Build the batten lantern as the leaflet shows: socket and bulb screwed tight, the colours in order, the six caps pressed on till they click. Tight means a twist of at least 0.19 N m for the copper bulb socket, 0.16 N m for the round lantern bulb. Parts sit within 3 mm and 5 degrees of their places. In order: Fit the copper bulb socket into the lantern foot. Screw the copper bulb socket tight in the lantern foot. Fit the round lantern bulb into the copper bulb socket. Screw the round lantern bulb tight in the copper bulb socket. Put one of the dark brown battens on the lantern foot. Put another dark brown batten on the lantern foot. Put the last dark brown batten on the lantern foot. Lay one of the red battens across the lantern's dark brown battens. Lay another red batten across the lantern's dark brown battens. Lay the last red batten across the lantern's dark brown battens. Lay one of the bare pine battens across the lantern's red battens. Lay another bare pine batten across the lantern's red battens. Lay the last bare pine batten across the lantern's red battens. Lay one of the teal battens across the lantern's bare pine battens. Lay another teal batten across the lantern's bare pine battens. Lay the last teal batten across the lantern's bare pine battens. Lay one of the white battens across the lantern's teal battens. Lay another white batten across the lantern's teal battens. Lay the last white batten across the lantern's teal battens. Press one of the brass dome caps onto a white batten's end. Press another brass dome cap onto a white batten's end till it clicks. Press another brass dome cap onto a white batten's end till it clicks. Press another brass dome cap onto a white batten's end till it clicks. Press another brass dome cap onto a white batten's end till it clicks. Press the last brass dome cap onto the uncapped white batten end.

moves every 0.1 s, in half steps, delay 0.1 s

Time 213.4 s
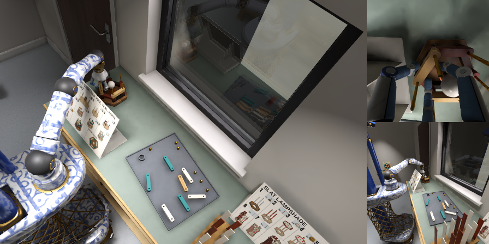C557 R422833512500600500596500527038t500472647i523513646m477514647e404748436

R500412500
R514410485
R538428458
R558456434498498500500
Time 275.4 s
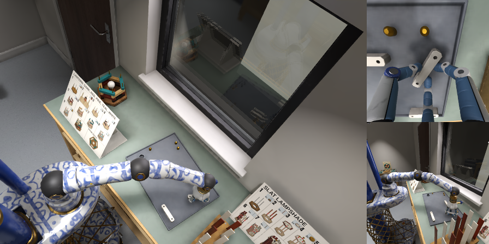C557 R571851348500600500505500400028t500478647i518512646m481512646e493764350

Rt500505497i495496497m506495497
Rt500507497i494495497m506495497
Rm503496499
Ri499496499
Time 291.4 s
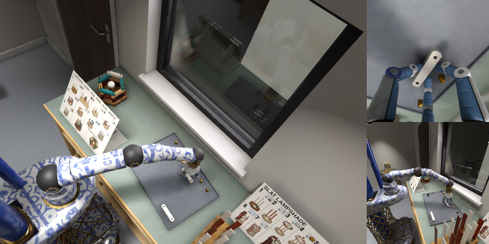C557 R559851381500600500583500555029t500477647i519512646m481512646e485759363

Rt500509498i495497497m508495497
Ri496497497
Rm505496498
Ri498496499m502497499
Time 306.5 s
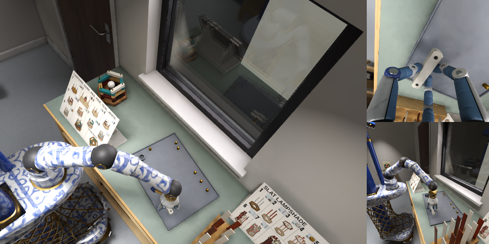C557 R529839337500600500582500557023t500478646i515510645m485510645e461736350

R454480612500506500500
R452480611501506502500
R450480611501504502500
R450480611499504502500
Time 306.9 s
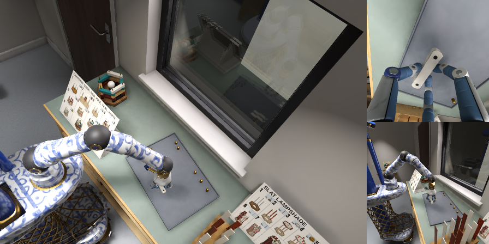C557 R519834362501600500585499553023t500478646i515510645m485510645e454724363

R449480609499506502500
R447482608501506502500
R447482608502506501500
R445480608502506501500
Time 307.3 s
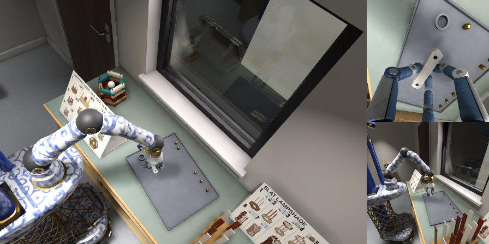C557 R508830386501600500587499549023t500478646i515510645m485510645e445717375

R443480607499504502500
R443480605499504502500
R442480605501506502500
R440480604502506501500
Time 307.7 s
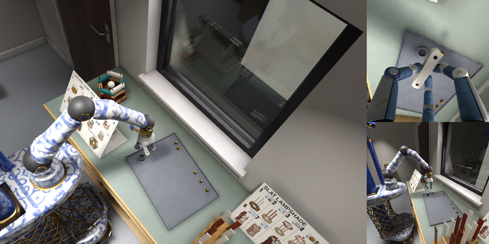C557 R495826410501600500589500546023t500478646i515510645m485510645e436713386

R438482604500506500500
R438480604
R436480603501504502500
R434482601501506502500
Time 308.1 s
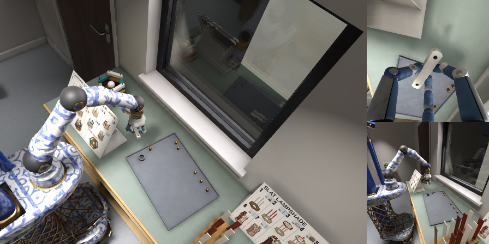C557 R482822433501600500591500542023t500478646i515510645m485510645e428711395

R434482601500506500500
R433480598500506500500
R431480598502506501500
R431480598502504501500
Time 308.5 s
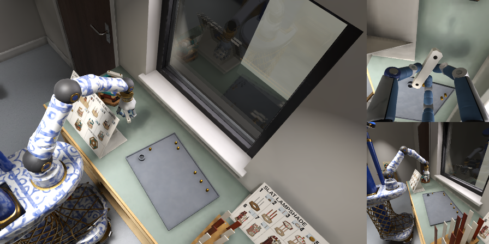C557 R467817455500600499593500538023t500478646i515510645m485510645e420712404

R429482597500504500500
R429482597500506500500
R428482595502506501500
R426488594502504501500
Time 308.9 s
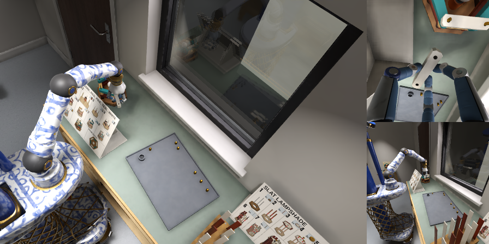C557 R452813477501600499594500534023t500478646i516510645m485510645e413716413

R426492594502504501500
R424496594502506501500
R424498592502506501500
R428500585502504501500
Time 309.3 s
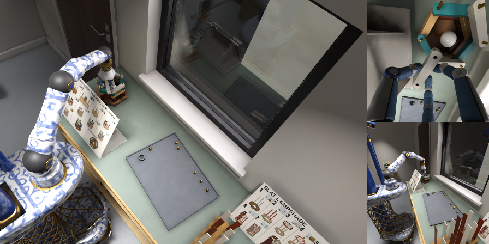C557 R435812498500600499595500530023t500478646i516510645m485510645e407725424

R437504574502504501500
R459514547
R482520520
R497514505
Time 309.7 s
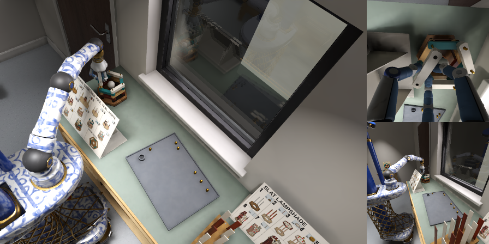C557 R424814512500600499596500527023t500478646i516510645m485510645e402738434

R499504502
hold
hold
R499502498500504500500
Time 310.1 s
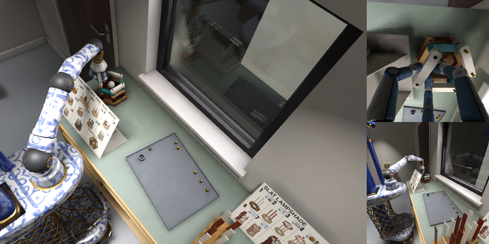C557 R423815512500600500596500528023t500478646i516510645m485510645e402739435

R495504497500506500500
R494506498
R498508499
R500512500
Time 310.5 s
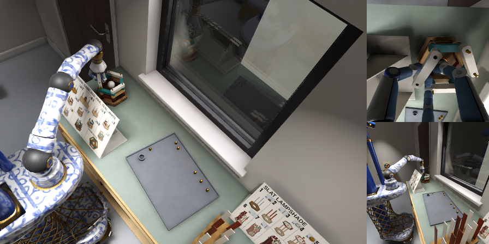C557 R422816512500600500597500525023t500478646i516510645m485510645e401738434

R500512500
R501508498
hold
hold
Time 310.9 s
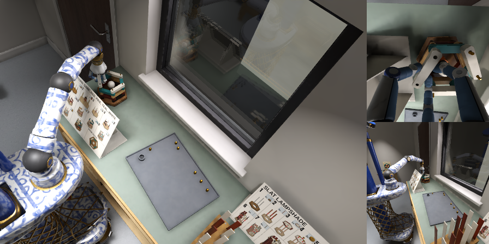C557 R422819512500600500597500525023t500478646i516509645m485510645e401739435

hold
R500512500
R500526500
R500528500
R500522500
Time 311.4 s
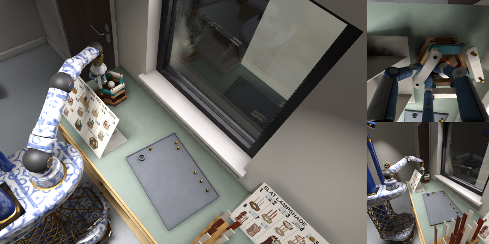C557 R423821512500600500597500525023t500478646i516509645m485510645e401740435

R500512500
hold
hold
hold
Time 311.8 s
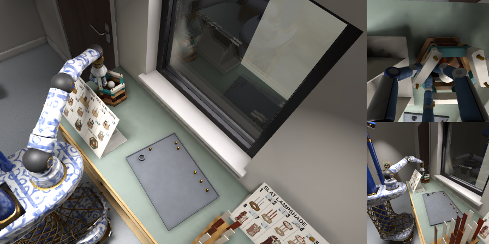C557 R422825512500600500597500525023t500478646i516509645m485510645e402741436

Rt500503499i501498500m499498500
Rt500499500i499500500m500499500
R500488500t500501500i499500500m500499500
R500466500t500501500i500499500m500499500
R512448487i500499500m500499500
R536442466
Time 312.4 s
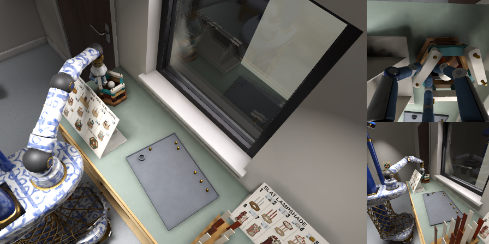C557 R423821512500600500597500525024t500476647i515510645m485510646e401740435

R564454446t500502499
R586482432
R593504423i502501500m498501500
R593512421i503501501m497501501
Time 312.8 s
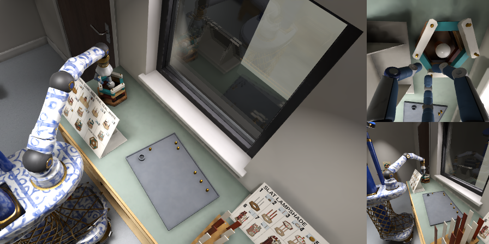C557 R435813501500600501597500525023t500478646i516509645m485509645e406729427

R593514421m497501501
R593516421i502501501m497501501
R593518421
R591520421
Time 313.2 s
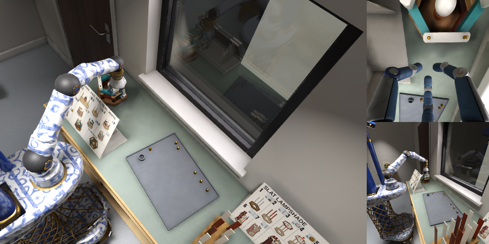C557 R455816483500600500597500525026t500478646i518510646m482510646e415722419

R591524421
R593524423
R593526423
R591526422
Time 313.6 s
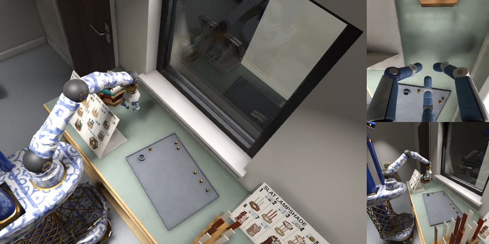C557 R476821466500600500597500525027t500478646i518511646m481511646e426722412

R591524422
R591524422
R593524421
R591524421
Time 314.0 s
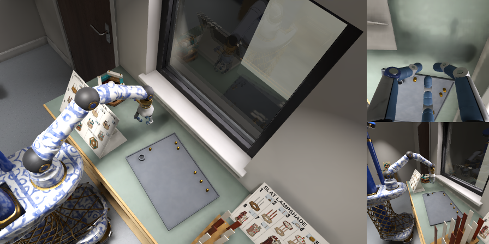C557 R496827448499600500597501525027t500478646i518511646m481511646e437726406

R591524422
R591524422
R593524423
R593524423
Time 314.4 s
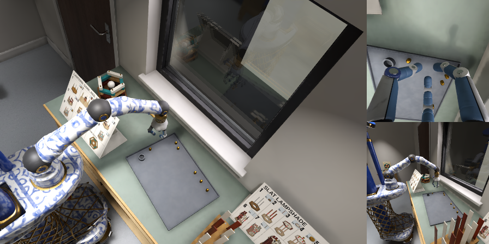C557 R516832431499600500597501525027t500478646i518511646m481511646e450735399

R586528425
R575532433
R556534453
R528534478
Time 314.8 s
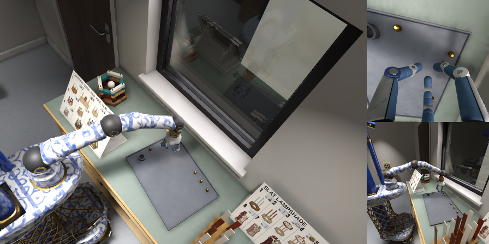C557 R534838415499600500597501525027t500478646i518511646m481511646e461750391

R508526494
hold
hold
hold
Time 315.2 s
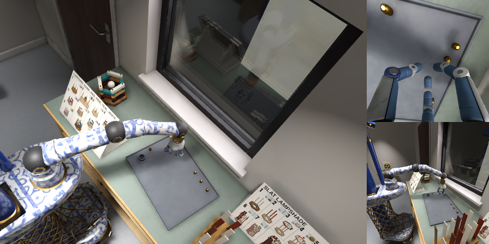C557 R538844411499600500597501525027t500478646i518511646m481511646e464757389

hold
hold
B500498500
B500492500
B500484500
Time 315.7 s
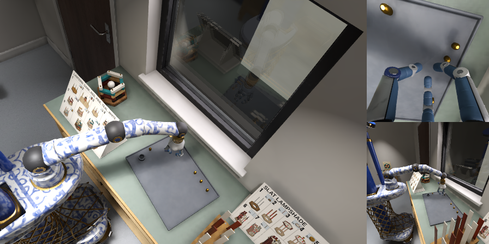C557 R538844411500600500597500525027t500478646i518511646m481511646e464756389

B499476500
B499468500
B499461500
B499456500
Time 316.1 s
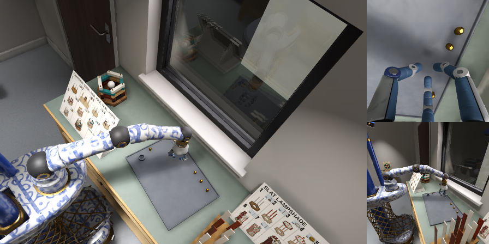C557 R545844404500600500597500525027t500478646i518511646m481511646e471756381

B499452500
R500500500 B499448500
B499447500
B499447500
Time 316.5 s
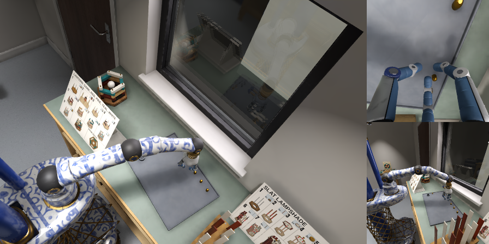C557 R560844389500600500597500525027t500478646i518511646m481511646e485756366

B499449500
B499452500
B499456500
B499462500
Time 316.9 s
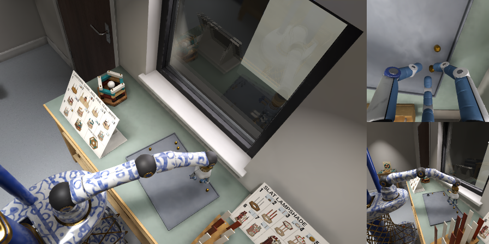C557 R575844372500600500597500525027t500478646i518511646m481511646e501757350

B500469500
B500477500
B499485500
B500493500
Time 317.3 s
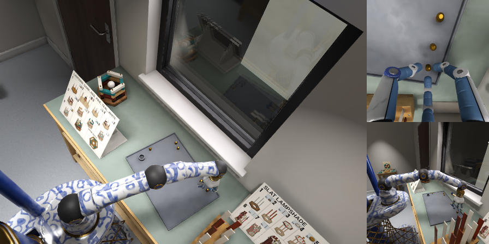C557 R585844362500600500597500525027t500478646i518511646m481511646e510757340

hold
hold
hold
hold
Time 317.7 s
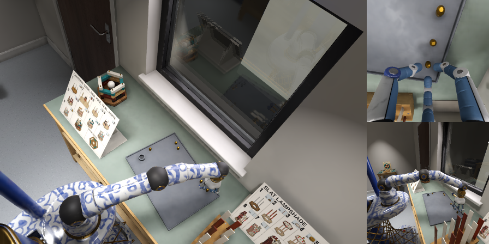C557 R586844361500600500597500525027t500478646i518511646m481511646e512757338

hold
R503514497t500501500i499499500m502499500
R505528495i498499499m502499499
R503536497t500504499i494497498m506496498
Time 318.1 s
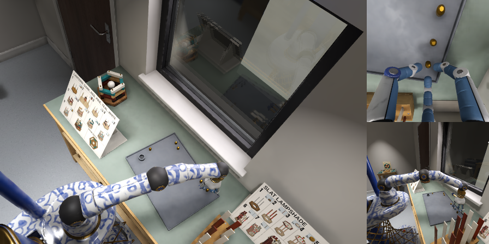C557 R586845361500600500597500525027t500478646i518511646m481511647e512758338

R501532498t500501500i501500500m500499500
R500522500t500502499i497498499m503498499
R500510500t500500501i501500501m499501501
R500504500t500501500i498499500m502499500
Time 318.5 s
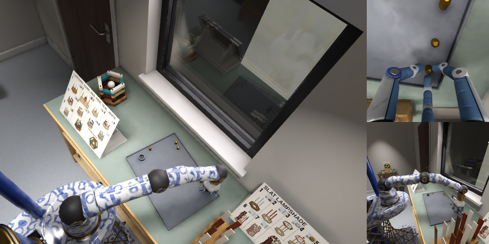C557 R587852360500600500597500525021t500481646i516509645m484509646e513762338

Rt500504499i495497498m505497498
Rt500500501i501501501m499501501
hold
Rt500498501
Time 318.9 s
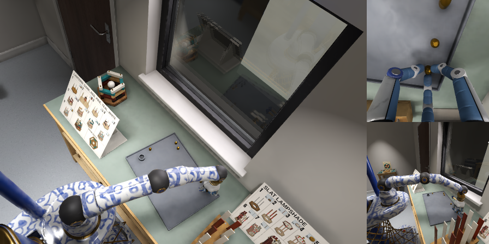C557 R587852360500600500597500525016t500483645i513507645m487507645e513763338

Rt500502500i499499501m501499501
Rt500506500i496498500m504497500
Rt500505500i495497500m505497500
Rt500505500i495497500m505497500
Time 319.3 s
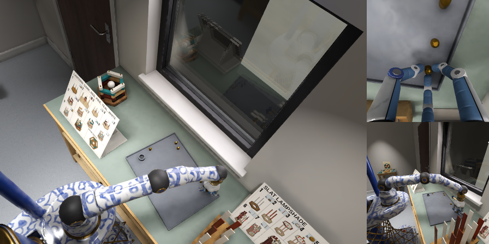C557 R587852360500600500597500525018t500483647i515508647m485508647e513763338

Rt500502499i496498498m504498498
Rt500505497i493496495m508496495
Rt500506496i492495494m509495494
Ri492496496
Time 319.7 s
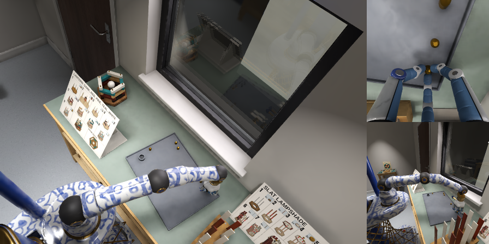C557 R587852360500600500597500525012t500486647i512507647m488507647e513763338

Rm507496496
hold
R500496500
R498480501
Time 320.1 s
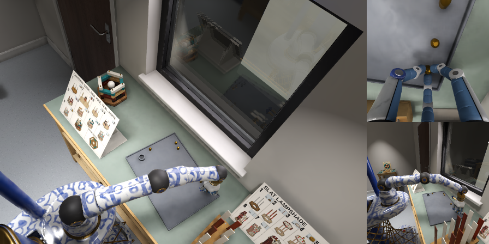C557 R587852360500600500597500525011t500487646i512507646m488506646e513763338

R490460506
R468448527
R442448547
R422456562
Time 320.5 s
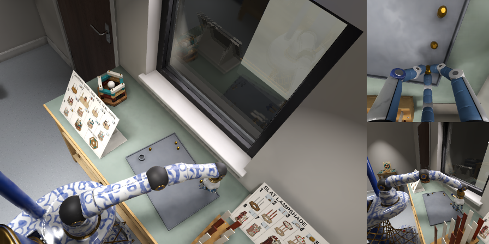C557 R584845363500600500597500525011t500487646i512507646m488506646e510754340

R411468570
R408472573
R408472575
R408474575
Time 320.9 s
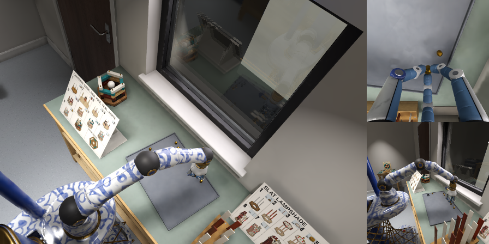C557 R565837378501600500597499525011t500487646i512507646m488506646e499737348

R408474575t500505498i493495496
R408472573
R408472573
R408474573
